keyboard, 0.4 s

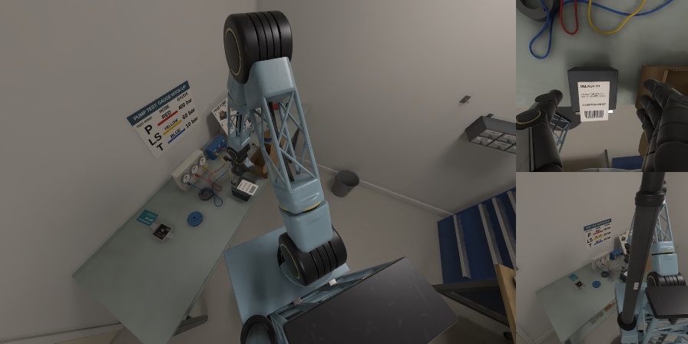R -96 841 595, -2 99 13, 48 -10 87, 139, tips 0 -82 176, 30 80 178, 0 80 178, -30 80 178. Base. Camera 987, 0 80 60, 100 0 0

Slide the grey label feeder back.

> d9 f17 s18 k6 q1 l1
